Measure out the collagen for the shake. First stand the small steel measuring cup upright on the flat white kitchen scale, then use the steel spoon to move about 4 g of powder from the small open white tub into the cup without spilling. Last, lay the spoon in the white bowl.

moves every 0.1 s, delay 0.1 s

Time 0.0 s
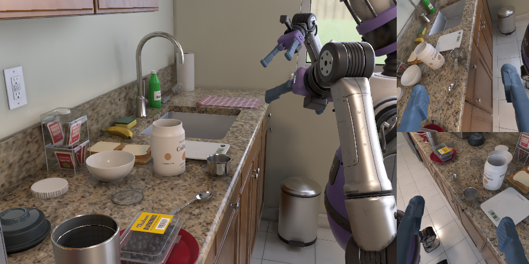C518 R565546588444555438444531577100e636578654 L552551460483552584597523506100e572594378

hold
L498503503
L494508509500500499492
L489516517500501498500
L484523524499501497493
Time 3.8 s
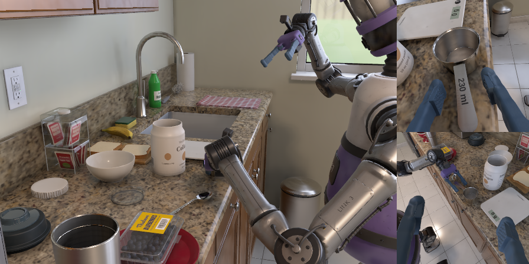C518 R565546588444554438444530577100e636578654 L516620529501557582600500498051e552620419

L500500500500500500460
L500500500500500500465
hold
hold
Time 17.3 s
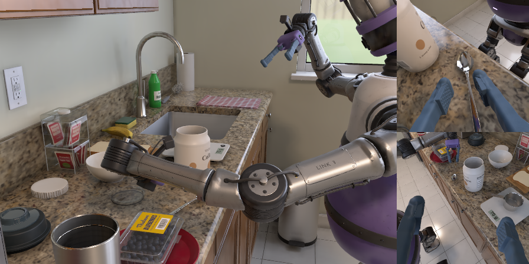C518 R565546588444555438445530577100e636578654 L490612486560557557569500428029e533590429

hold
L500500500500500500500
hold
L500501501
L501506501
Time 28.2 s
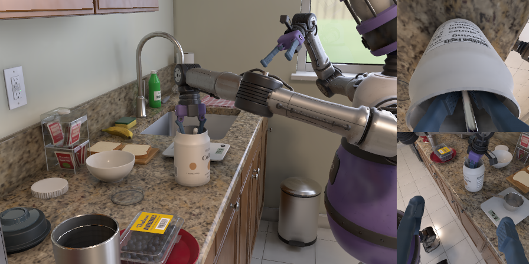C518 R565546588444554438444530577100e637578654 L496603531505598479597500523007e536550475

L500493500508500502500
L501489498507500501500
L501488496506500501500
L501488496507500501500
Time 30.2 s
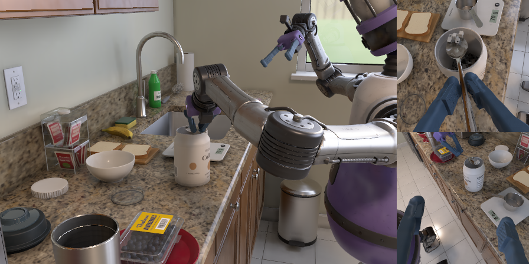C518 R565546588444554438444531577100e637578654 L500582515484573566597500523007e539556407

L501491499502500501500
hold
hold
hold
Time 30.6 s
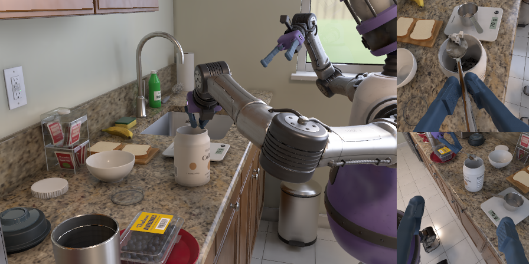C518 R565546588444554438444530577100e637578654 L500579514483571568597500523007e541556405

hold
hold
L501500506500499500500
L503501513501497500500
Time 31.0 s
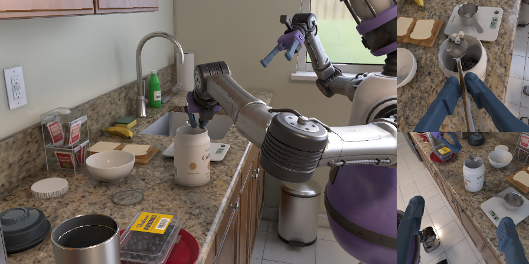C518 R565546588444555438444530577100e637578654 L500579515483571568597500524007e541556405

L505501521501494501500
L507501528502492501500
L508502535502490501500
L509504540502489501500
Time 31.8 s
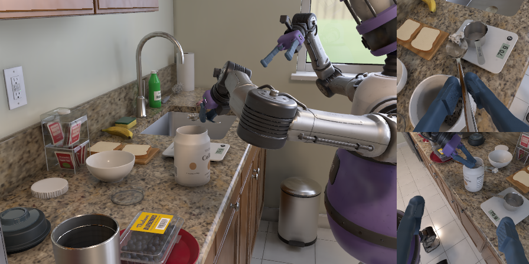C518 R565546588444555438445530577100e636578654 L506583544465568564587500548007e533550427

L505520537500492500500
L504522535499493500500e497502542
L504523534499493499500
L504522534499493500500
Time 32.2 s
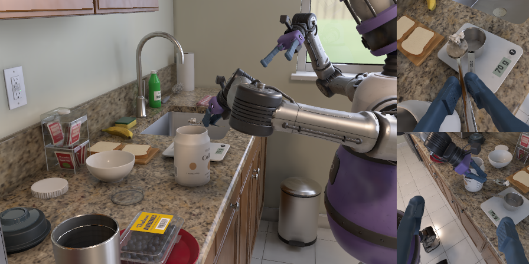C518 R565546588444555438445530577100e637577654 L508593561458569559581500559007e530551446

L503519529499494500500
L502516524500495500500
L501511517500496500500
L501507511
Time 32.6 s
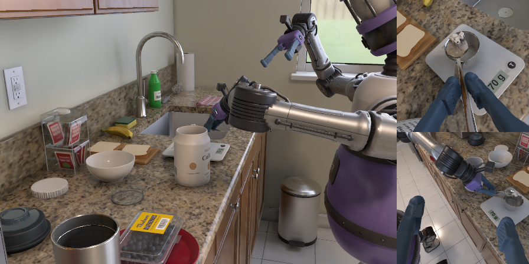C518 R565546588444555438445530577100e637577654 L509601573453570554576500565007e531555462

L501504505500499500500
hold
L500500500
hold
L500500500499501500500
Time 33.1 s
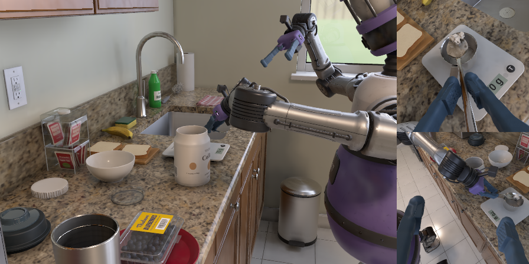C518 R565546588444554438444530577100e637577654 L510602575452570553575500567007e532556466

L499499499495502502500
L497499499490504505500
L497500500487505507500
L497500500485505508500
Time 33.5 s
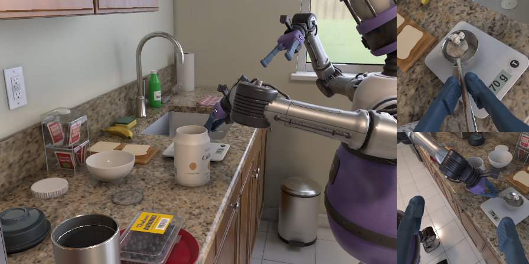C518 R565546588444555438444530577100e637577654 L509602575451573548577511563007e532554468

L497499500484505508500
L497499500485506507500
L498499500485506507500
L498500500485505508500
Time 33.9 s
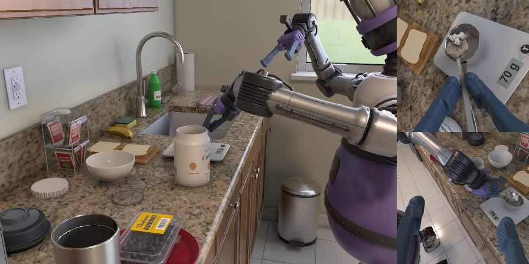C518 R565546588444555438444530577100e637577654 L508602575446577535580533550007e536550475

L498500501485505508500
L498500501485506508500
L498499501486507509500
L498499501487507510500e511491514
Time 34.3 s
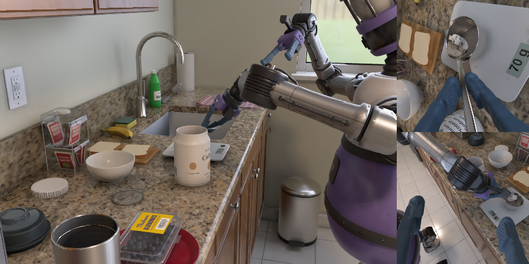C518 R565546588444555438444530577100e637577654 L507602575439576522578553533007e540547483

L499500500488508511500
L500500500489508511500
L499500500489508511500
L499500500489509511500
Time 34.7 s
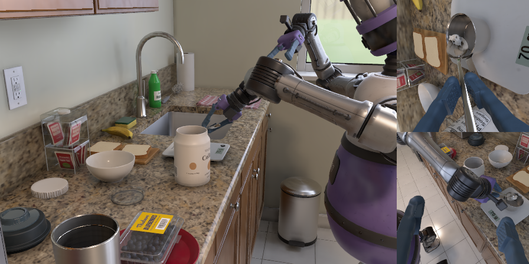C518 R565546588444555438444530577100e637578654 L506602575429569516570570513007e544544489

L500500501489509511500
L500500501489508511500
L499500500488508511500
L499500500488509511500e500505503
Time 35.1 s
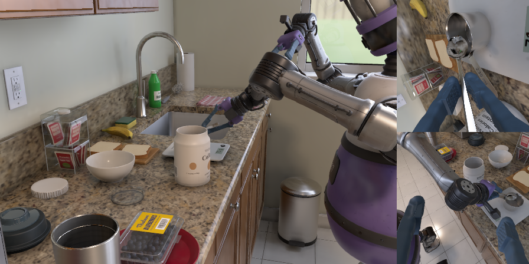C518 R565546588444554438444530577100e637578654 L506602576420558515557581490007e547542492

L499499500489509511500e496510500
L499500500490508511500e496510500
L500500501490507510500
L500500501492506508500
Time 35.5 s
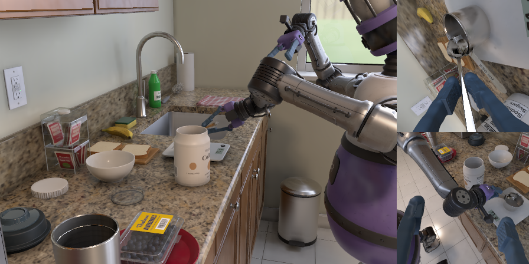C518 R565546588444555438444531577100e637578654 L505602576413547517541586469007e546545493

L500500500495504505500
hold
hold
hold
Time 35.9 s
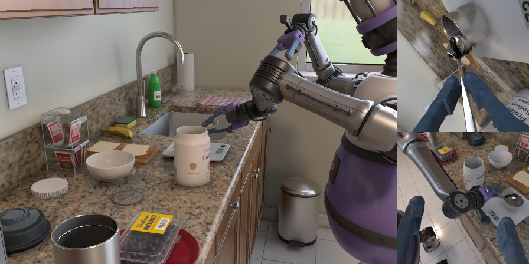C518 R565546588444555438444530577100e637577654 L505602576411543518534586462007e547544494

hold
hold
hold
L501495499505497497500
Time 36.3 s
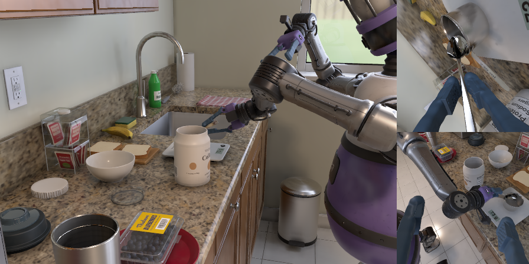C518 R565546588444555438444531577100e637577654 L505602576411543518534586462007e547544494

L502490498510494493500
L502487497512493491500
L502486498512492490500
L502486498513492490500
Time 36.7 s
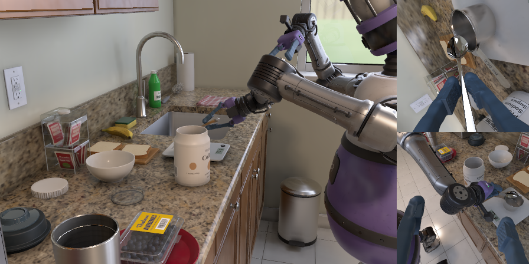C518 R565546588444554438444530577100e637577654 L506597575415550517546586478007e546543491

L502486498513492490500
L503486498513492490500
L503486498513492490500
L504486498514492490500
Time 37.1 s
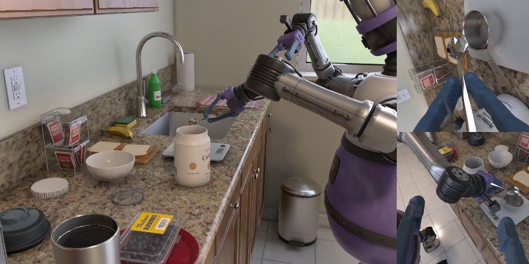C518 R565546588444554438444531577100e637577654 L508591574422559518561580502007e543542487

L503486498513492490500
L503488499511493491500
L502490499510494493500
L501494500506497497500
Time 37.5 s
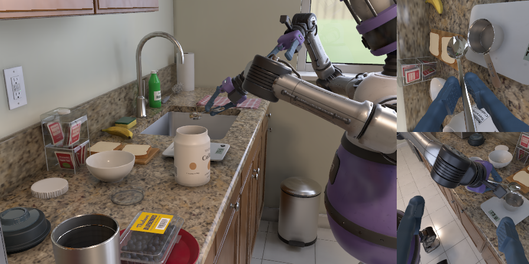C518 R565546588444554438444531577100e637577654 L509585573428566521570568524007e541542483

L500498500502499499500
hold
L500500500
L500499499
L501496492502499497500
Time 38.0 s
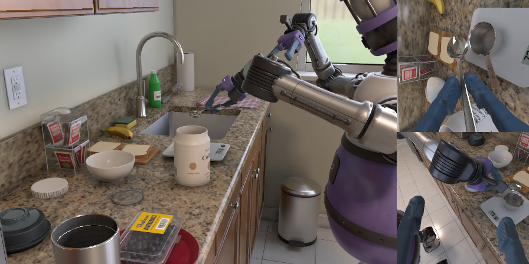C518 R565546588444554438444531577100e637577654 L509584573429567522571565527007e541542481

L501493483505497494500
L501489473508496491500
L501485466510495488500
L502484463510494487500
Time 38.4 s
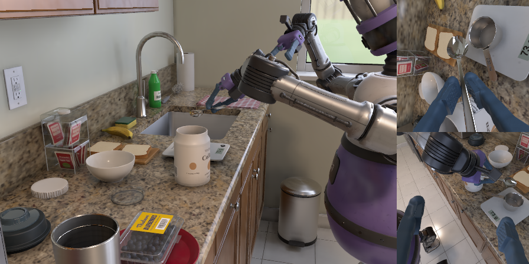C518 R565546588444554438444531577100e637577654 L510581566434571525575557534007e538541473

L502485462510494486500
L502486460510494486500
L502487458510494486500
L502490455509494486500
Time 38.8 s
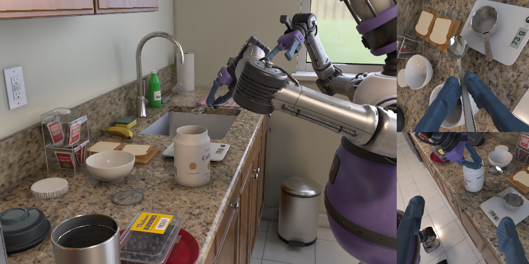C518 R565546588444554438444531577100e637577654 L511574547449579533581531550007e532542447

L502494451507494486500
L502497451506495486500
L502499455505496487500
L501500466503497490500
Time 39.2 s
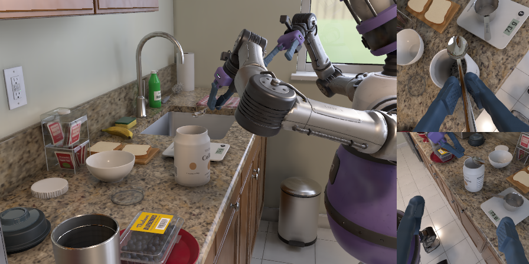C518 R565546588444554438444531577100e637577654 L512571528461583539580511559007e533546430

L501500478502498494500
L501501490501499497500
hold
L499500500
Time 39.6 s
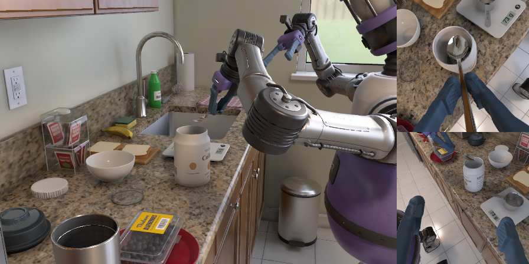C518 R565546588444554438444531577100e637577654 L512571518468585541579500561007e535550419

hold
L499500500499500499500
L497499499495500496500
L493498500491500493500
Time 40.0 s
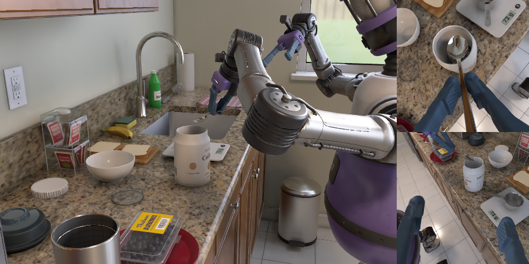C518 R565546588444555438444530577100e637577654 L512571517469586540579500562007e535549420

L491499502488500491500
L491501502486500490500
L492504504486500490500
L492508506486500490500
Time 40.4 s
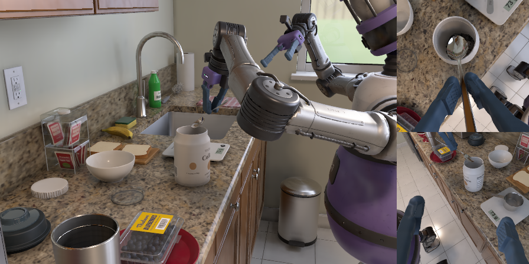C518 R565546588444555438445530577100e637577654 L508571518481595524579500562007e533545430

L493511507486500490500
L493514509487500490500e501493537
L492520511487500491500e503493539
L490525513488500491500e504497542
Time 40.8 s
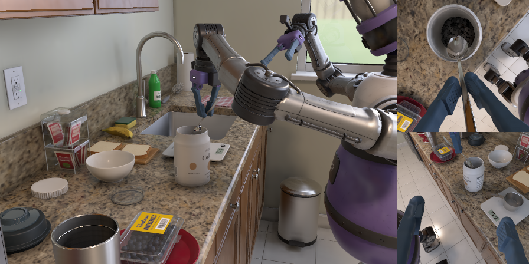C518 R565546588444555438445530577100e636578654 L505576521498600503579500562007e532543447

L488532515490500493500e504504541
L488535515492500495500
L490532513495500497500
L492528510497500498500
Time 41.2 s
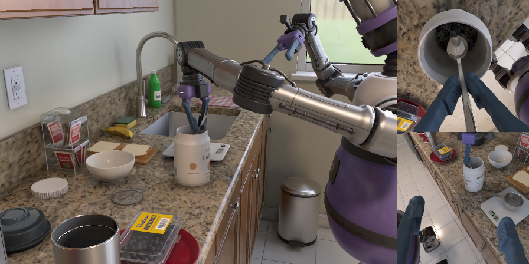C518 R565546588444555438445530577100e636578654 L500589527510599487579500562007e534545465

L494522507
L496518505
L497515503
L498513503501500501500
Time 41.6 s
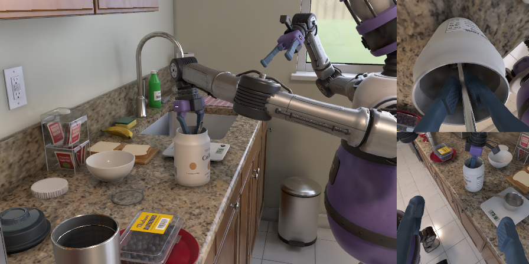C518 R565546588444555438445530577100e636578654 L497600531512598484579500562007e534551472

L497508503503500503500
L497503502506500504500
L499497501506500504500
L501493499506499504500
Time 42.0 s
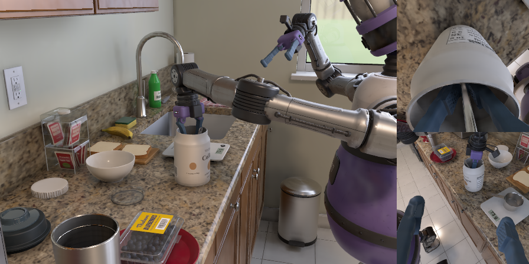C518 R565546588444554438444531577100e636578654 L496603532508599489579500561007e533553470

L502490498505500504500
L502488498505500504500
L503488497506500504500
L503488495506500504500
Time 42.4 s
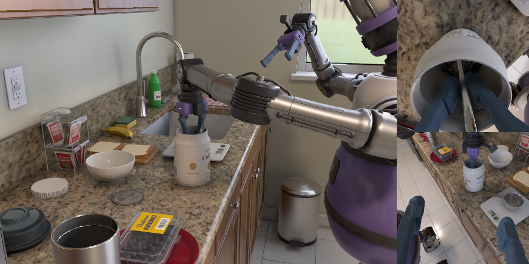C518 R565546588444554438444531577100e636578654 L497599531502600497579501562007e532550462

L504487495507500505500
L505485495508500506500
L504483494507500505500
L504483494507500505500
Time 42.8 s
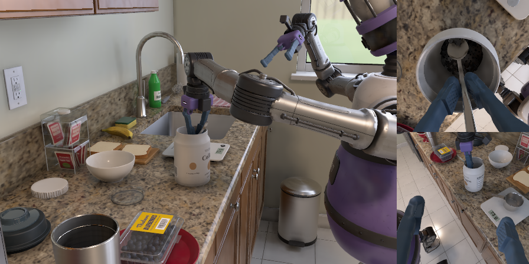C518 R565546588444554438444531577100e636578654 L499594529493599508579500562007e531547451

L505487493509500507500e500501471
L507492491511500509500e501505463
L507496489513500509500e503506460
L508497489514500510500e506505459
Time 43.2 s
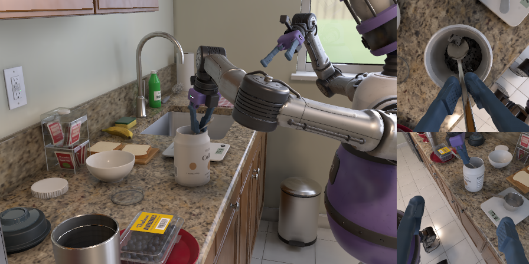C518 R565546588444554438444531577100e637577654 L501588526482596521579501562007e532546437

L508498490514500510500e507508461
L507497491514500510500
L506495492514500510500
L506493493513500510500
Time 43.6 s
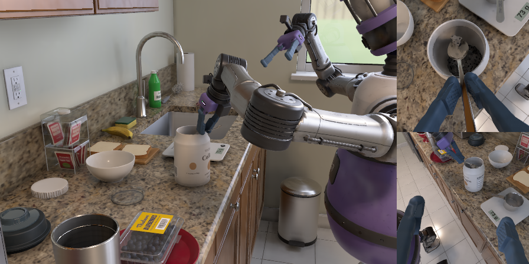C518 R565546588444554438444531577100e637577654 L504587521467585541578500562007e535550420

L505492494513500510500
L503489496512500509500
L502487497508500506500
L502487498504500503500
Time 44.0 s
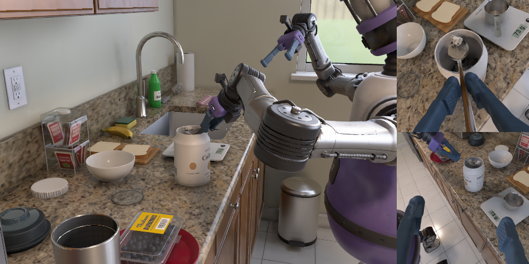C518 R565546588444554438444531577100e637577654 L507583519455569557578500562007e539554408

L501492499
L500498500500500501500
hold
hold
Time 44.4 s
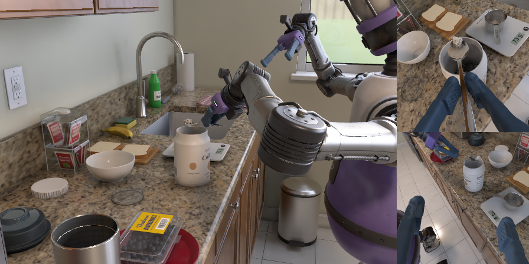C518 R565546588444554438444531577100e637577654 L507579518453566559578500562007e540554406

hold
hold
L500496500495500496500
L499491500490500492500
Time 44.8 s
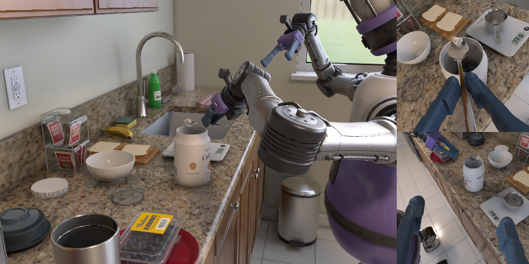C518 R565546588444554438444530577100e637577654 L507579518453566559578500562007e540554407

L499488501488500491500
L499489502487500490500
L498489503486500489500
L498489503486500489500e496479531
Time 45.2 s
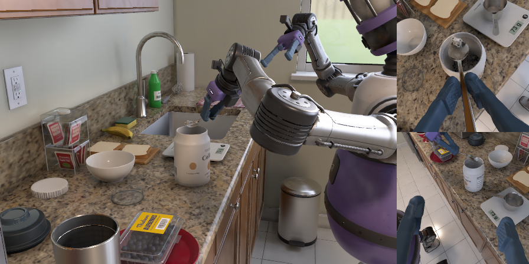C518 R565546588444555438444530577100e637577654 L507575519463581546579500562007e537547415

L498490504486500489500
L497490504486500490500
L496492505486500490500
L495493506486500490500
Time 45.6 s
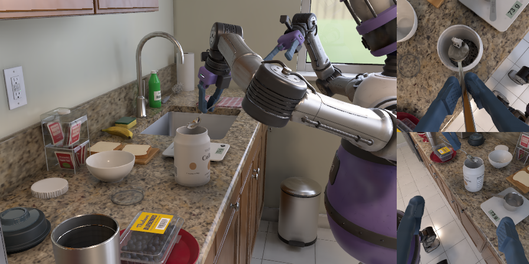C518 R565546588444555438445530577100e636578654 L505570520479594527579500562007e536539430

L495494506488500491500
L496495505490500492500
L498497503494500496500
hold
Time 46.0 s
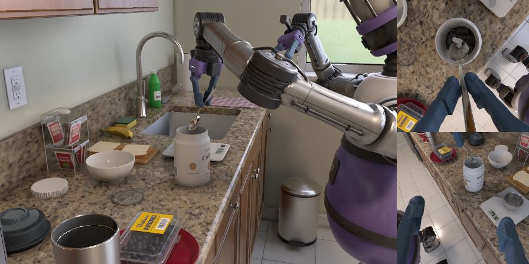C518 R565546588444555438445530577100e636578654 L503568523494599509579500562007e535535446

hold
hold
hold
hold
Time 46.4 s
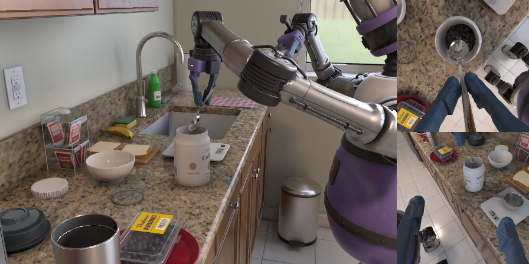C518 R565546588444555438444530577100e636578654 L503567523494600507579500562007e535535448

hold
hold
hold
hold
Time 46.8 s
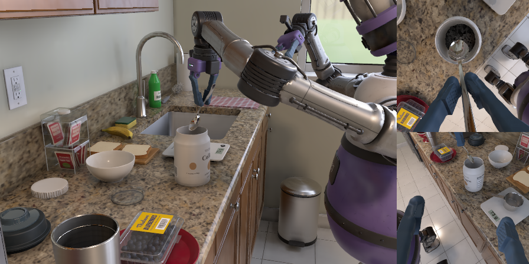C518 R565546588444554438444530577100e636578654 L503567523494600507579500562007e535535448

hold
L500508500498500499500
L499519500497500497500
L497530503495500496500
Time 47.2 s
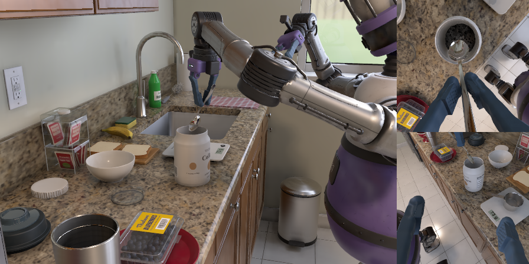C518 R565546588444554438444530577100e636578654 L503569523495600506579500562007e535535448

L495537506494500495500
L492540511493500495500
L489539514493500495500
L490535513494500496500
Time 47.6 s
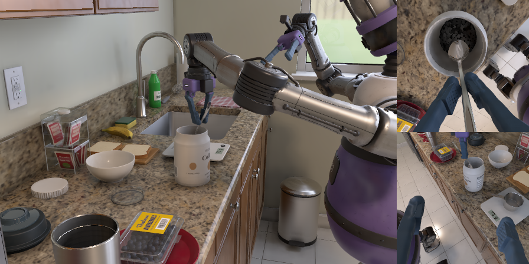C518 R565546588444555438444530577100e636578654 L501584526502600497579500562007e533542456

L492530511496500497500
L494524508498500499500
L496519505
L497516503
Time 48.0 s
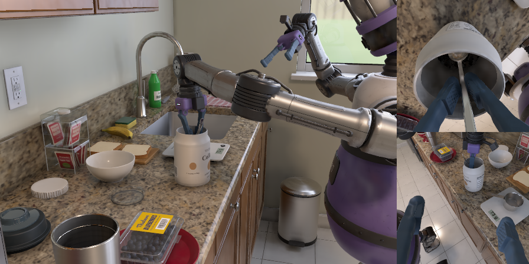C518 R565546588444555438444530577100e636578654 L497598531508599490579500562007e533550467

L498514503501500501500
L498507503504500503500
L498501501505500504500
L500495499505500504500
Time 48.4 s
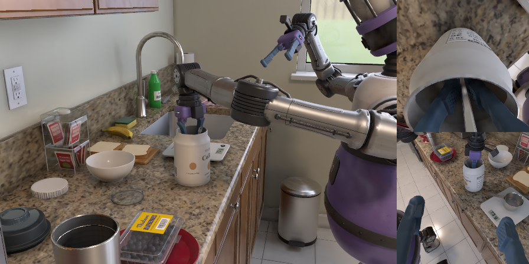C518 R565546588444554438444531577100e636578654 L496604532505600493579500562007e532553466

L501491499505500504500
L502489498505500503500
L502489497505500503500
L503488496506500504500
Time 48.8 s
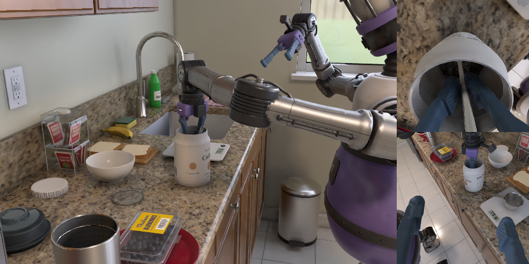C518 R565546588444554438444531577100e636578654 L497600532499600500579500562007e531551459

L504487496507500505500
L504486495507500505500
L504486494507500505500
L504484494507500505500
